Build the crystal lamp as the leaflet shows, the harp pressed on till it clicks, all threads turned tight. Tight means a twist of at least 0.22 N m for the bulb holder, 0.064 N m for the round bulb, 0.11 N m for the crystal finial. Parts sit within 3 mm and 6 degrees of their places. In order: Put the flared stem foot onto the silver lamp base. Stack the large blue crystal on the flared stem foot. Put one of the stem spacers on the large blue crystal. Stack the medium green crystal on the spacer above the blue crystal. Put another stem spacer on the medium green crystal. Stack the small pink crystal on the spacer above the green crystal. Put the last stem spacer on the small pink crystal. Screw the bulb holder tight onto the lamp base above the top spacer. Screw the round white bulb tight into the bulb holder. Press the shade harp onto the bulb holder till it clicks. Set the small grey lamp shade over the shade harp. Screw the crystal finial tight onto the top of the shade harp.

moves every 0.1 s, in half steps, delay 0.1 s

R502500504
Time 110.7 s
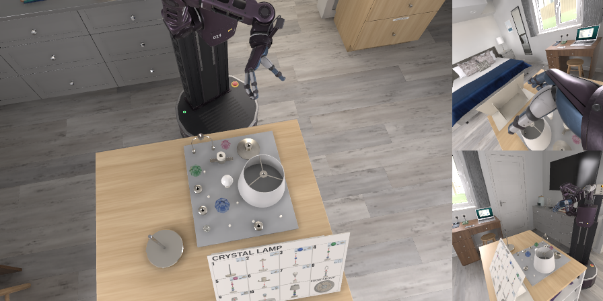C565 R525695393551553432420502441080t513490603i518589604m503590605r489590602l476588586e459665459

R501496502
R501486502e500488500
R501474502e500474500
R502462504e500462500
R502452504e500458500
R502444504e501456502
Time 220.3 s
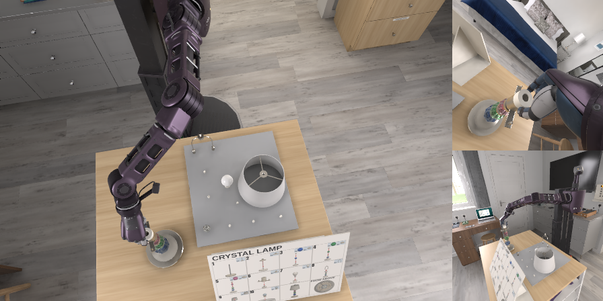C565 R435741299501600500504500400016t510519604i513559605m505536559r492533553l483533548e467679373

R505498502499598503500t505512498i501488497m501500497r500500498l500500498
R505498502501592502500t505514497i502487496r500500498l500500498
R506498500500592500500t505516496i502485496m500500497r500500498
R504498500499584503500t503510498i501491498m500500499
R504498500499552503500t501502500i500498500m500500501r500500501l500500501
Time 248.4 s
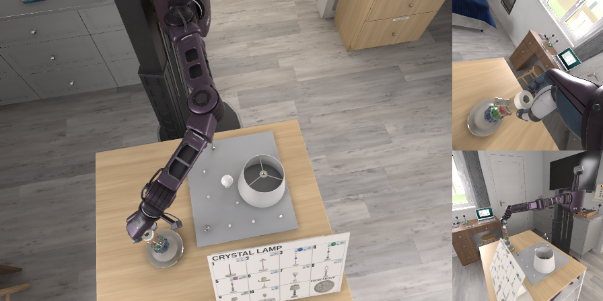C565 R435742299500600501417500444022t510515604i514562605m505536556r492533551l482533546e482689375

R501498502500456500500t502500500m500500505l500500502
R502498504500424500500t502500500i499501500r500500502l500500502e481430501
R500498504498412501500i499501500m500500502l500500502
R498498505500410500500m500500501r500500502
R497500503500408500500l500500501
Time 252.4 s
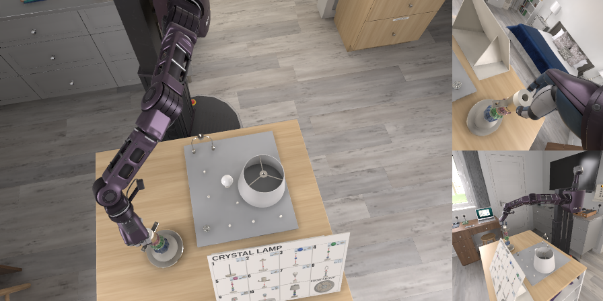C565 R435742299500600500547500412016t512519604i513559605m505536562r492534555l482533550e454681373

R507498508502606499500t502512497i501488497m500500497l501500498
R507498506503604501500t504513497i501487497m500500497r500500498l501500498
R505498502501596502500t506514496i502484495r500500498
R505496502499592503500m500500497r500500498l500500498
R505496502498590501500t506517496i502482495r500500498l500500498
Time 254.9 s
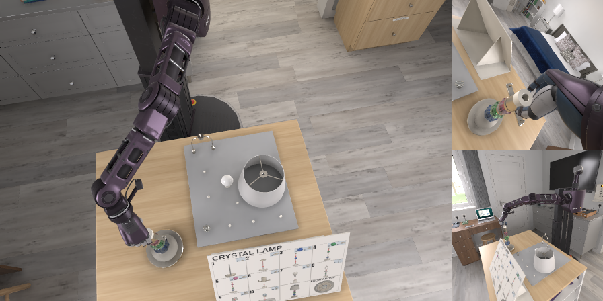C565 R435742299500600500557500418018t513518605i513560605m506536562r492533555l482533550e452682373

R504496505500586500500t501509498i501490498
R507498506500604500500i500492499m500500497r500500498l501501498
R507496506501608502500t504510498i501491498m500500497r500500498l501500498
R506496504501600502500t504512498i501489497r500500498
R505498502501594502500t504513497i502486496m500500497r500500498l500500498
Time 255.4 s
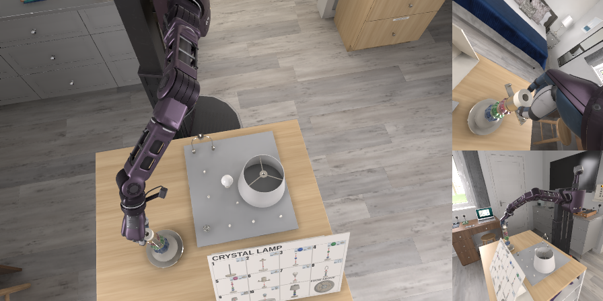C565 R435742299500600501482501402016t511519604i513559605m506537558r492534552l483533547e466670375

R504496500500590500500t505515497i502485496r500500498l500500498
R504496500498590501500t505517496i502484496m500500497r500500498
R504498500499582503500t503511498i501490498m500500499
R504498500499550503500t501503500i500498500m500500501r500500501l500500501
R502498499501520502500t500499500i500502500
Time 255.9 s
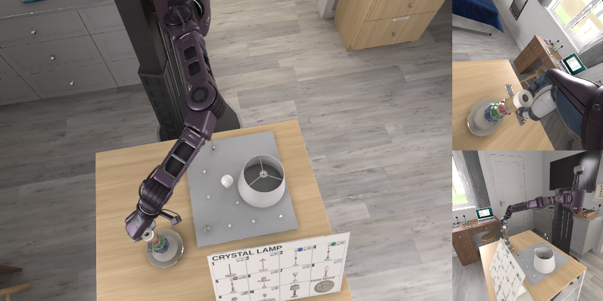C565 R435742300500600500420500440016t510519604i512558605m506537555r492533549l483533545e482686375

R502498499500504500500t501497500i500504500
Rt502497500i501504500
hold
hold
R500496504500464500500t501500500i500501500m500500503r500500502l500500501
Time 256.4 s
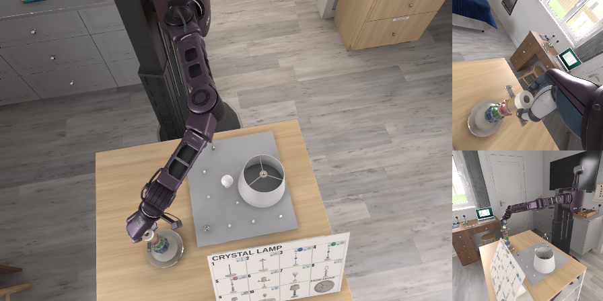C565 R436742299500600500418500443022t510515604i513562605m506537556r492533551l482533546e481688375

R502496504500428500500t502500500m500500504r500500503l500500503
R500498504500414500500i500501500m500500504e457420500
R500498504500412500500m500500503r499500503l500500503
R498500505500410500500
R499500503498410501500t501505500i500495500m500500502
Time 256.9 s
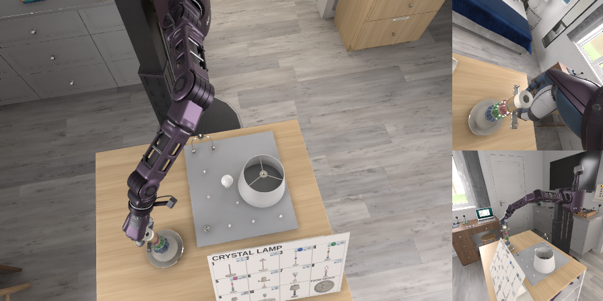C565 R436742299501600501468501405022t512515604i513564605m506537561r492533554l482533549e474673375

R501502502498410501500t500505500
R503500503498416501500i499495500
R503500503500446500500i500497499
R504498505500486500500t501509498i502489497m500500498r500501499l500500499
R503498503500540500500t501514497i503484496m500500497r500500497l501500498
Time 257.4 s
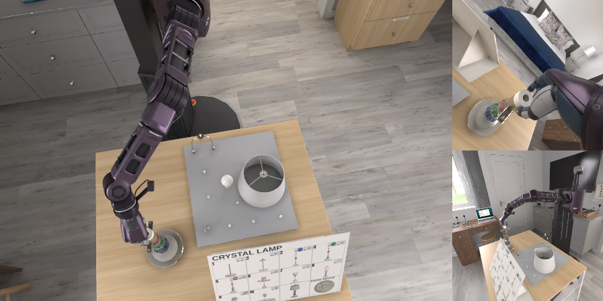C565 R435742299500600500530500405017t513518605i512560605m506536562r491533555l482533550e458674374

R502498504500580500500t500508498i501490498
R502496506501594502500t502510498i501490498m500500497r500500498l501500498
R503496503499592503500t503511497i501488497m500500497r500500498l501500498
R503496503499590503500t503513497i501486496r500500498l500500498
R503496503498590501500t503515496i501484495m500500497r500500498l500500498
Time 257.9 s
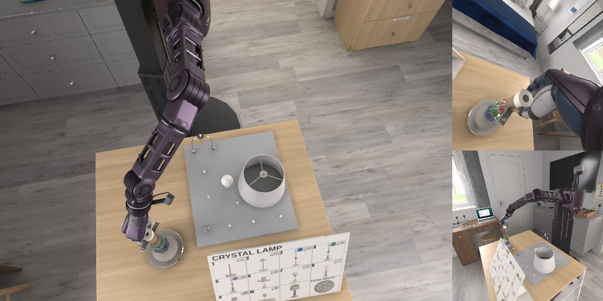C565 R435742299500600500463500407016t511519604i513559605m506537558r492533552l483533547e472672375

R502498504498580501500t503511498i501489498m500500499l500500499
R502498504499548503500t501503500i501498500m500500501r500500501l500500501
R501496502501520502500t501498500i501502500
Rt501496500i500504500
Ri500503500
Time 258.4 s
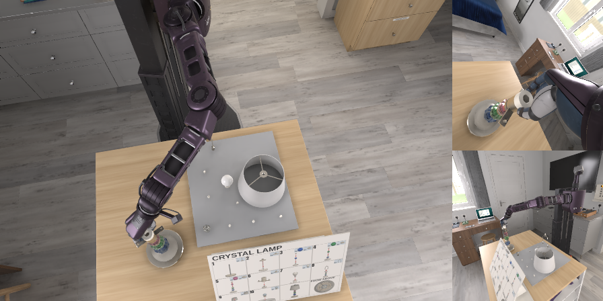C565 R435742299500600500426500433018t510517604i513560605m506537557r492533551l482533547e482685375

hold
Rm500500501
R500500504500488500500t501500500i500501500m500500503r500500502l500500501
R500498504499458498500m500500504l501499502
R502498504499428498500i499501500
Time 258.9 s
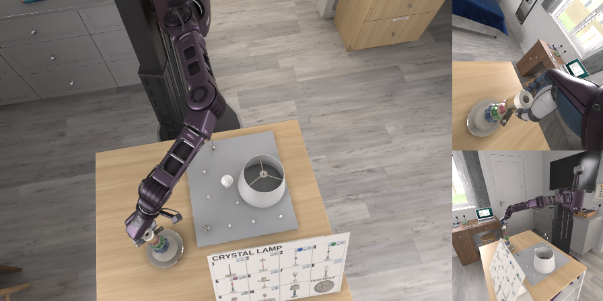C565 R435742299500600501430500428022t511515604i513563605m506536559r492533553l482533547e482685375

R500498504500414500500r500500502l500500501e429428496
R498500505501410502500l500500501
R500502504500406500500m500500501
R501500502498400501500r500501501l500500501
R503498501498398501500t501511500i500489500
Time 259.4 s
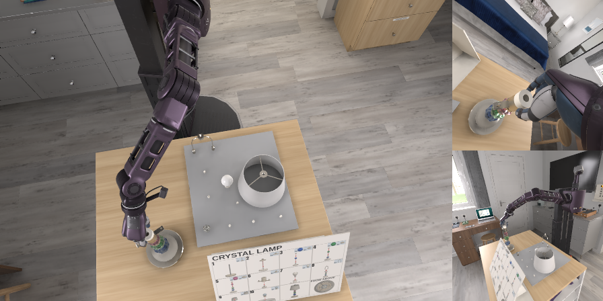C565 R435742299500600501501501400022t512515604i512564605m506537562r492533555l482532549e466671375

R501498502498402501500t501508499i501492499r500501500
R502500504500416500500t500505500i500494500
R504502505500452500500t499509498i502490498
Rt499521494i503478493m500500498r500500498l501501498
Rt503532487i506467485m500500497
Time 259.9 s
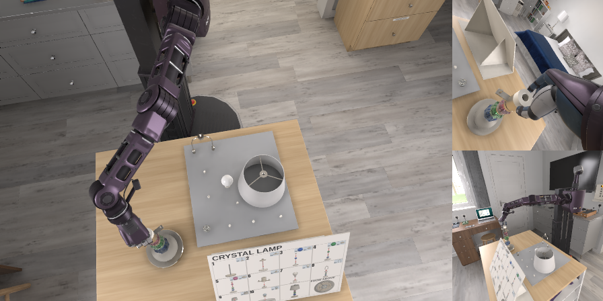C565 R435742299500600500562500421016t513519604i512559606m506537562r492534555l482533550e450685373

R506498509t503532487r500500498
Rt504532487i506467485m500500497r500500498l500500498
R505498507502500499500i506467484r500500498
Rm500500497r500500498l500500498
Rr500500498l500500498
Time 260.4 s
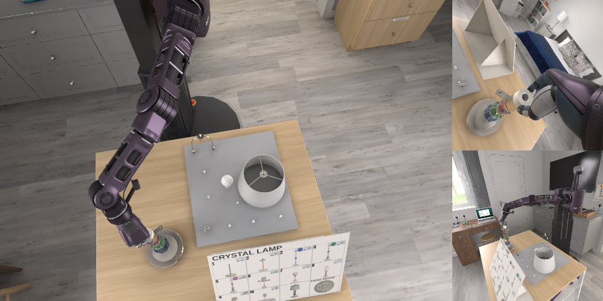C565 R435742299500600500562500421013t512521604i513558605m506537558r492534552l482533547e450685373

hold
R505496507501512502500m500500497r500500498l500501498
R504496505501546502500e543454500
R507498506500574500500t505531487r500501498l500501498
R507498508501568502500
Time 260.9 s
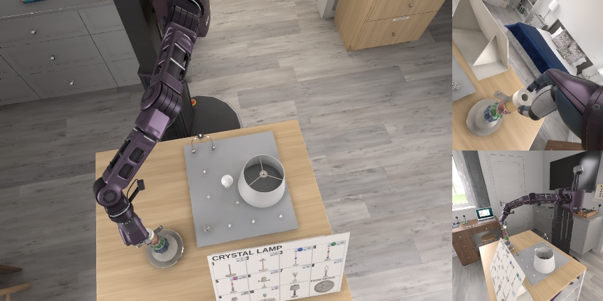C565 R435742299500600500544500410013t509521604i514557605m506537554r492534549l482534544e453681373

R507498506501552502500t510531487m500501499l500501499
R504498505501542502500
R504496505500540500500t513531487i504468485r499501499
R504498505500540500500
R506498504500540500500t514532487
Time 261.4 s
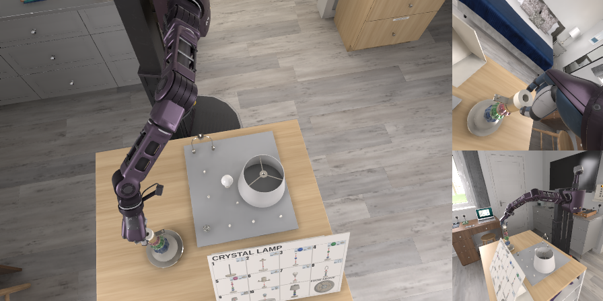C565 R435742299500600500502500400013t506522603i514557605m506538553r492535548l482535543e464672374

R506498504501542502500
R506498504501540502500
R507498501500540500500
R507498501500538500500t513532486
R507498501500530500500
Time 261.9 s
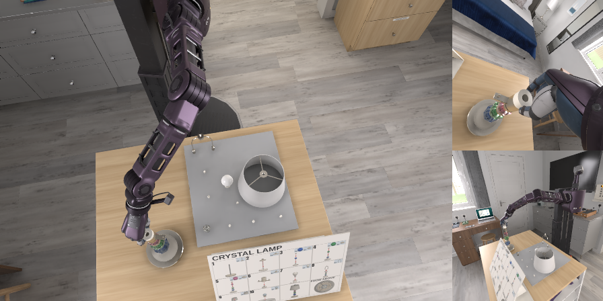C565 R435742299500600500467500406013t508521604i514557605m506538553r491536547l482535543e473673375

R507498501500522500500
R507498501500516500500t514533486i505469486
R506498500500514500500
R506498500500514500500
R506498500500514500500
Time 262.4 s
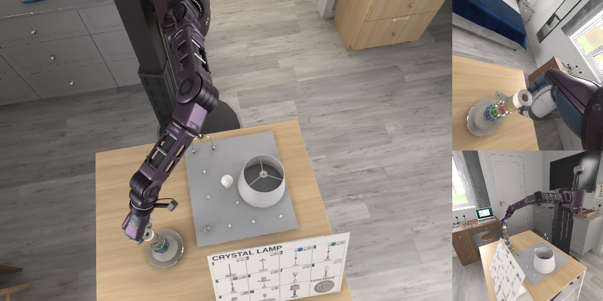C565 R435742300500600500451500413014t510520604i512556605m506538553r491536547l482535543e477677375

R508498499498514501500
R508498499498514501500
R506498500500514500500
R506498500500514500500t513534485i506470487
R506498498498514501500
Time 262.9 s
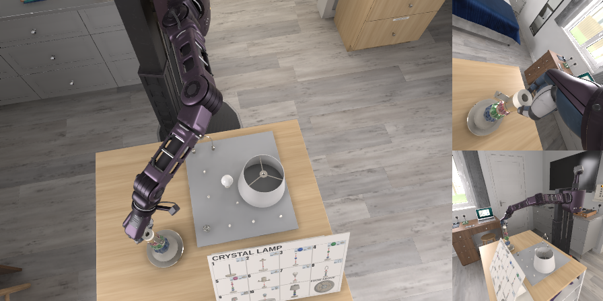C565 R435742300500600501441501419014t510520604i512556605m506538553r491536547l482535543e480680375

R506498498498514501500
R506500498500514500500
R506500498500516500500
R504500500501516502500
R506498498499514503500
